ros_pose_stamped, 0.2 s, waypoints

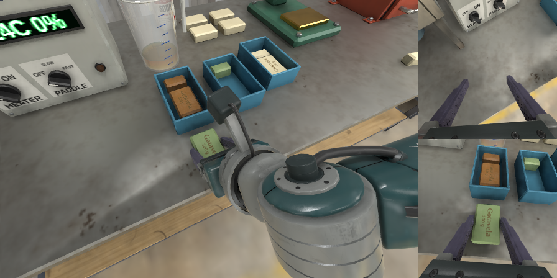R 297 -93 31, 67 0 -74, 0 -100 0, 55. L 351 317 159, 37 -17 -91, -44 -90 -1, 80. Camera 161 -28 315, 47 -21 -86, -42 -91 0
right_pose: {position: {x: 0.2974, y: -0.0931, z: 0.0311}, orientation: {x: 0.933, y: -0.002, z: 0.360, w: 0.001}}
right_gripper: {position: 0.0548}
left_pose: {position: {x: 0.3514, y: 0.3165, z: 0.1591}, orientation: {x: 0.952, y: -0.220, z: 0.207, w: 0.043}}
left_gripper: {position: 0.0800}

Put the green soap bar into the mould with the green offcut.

right_pose: {position: {x: 0.2974, y: -0.0933, z: 0.0309}, orientation: {x: 0.933, y: -0.002, z: 0.360, w: 0.001}}
right_gripper: {position: 0.0443}
left_pose: {position: {x: 0.3516, y: 0.3166, z: 0.1593}, orientation: {x: 0.952, y: -0.220, z: 0.207, w: 0.043}}
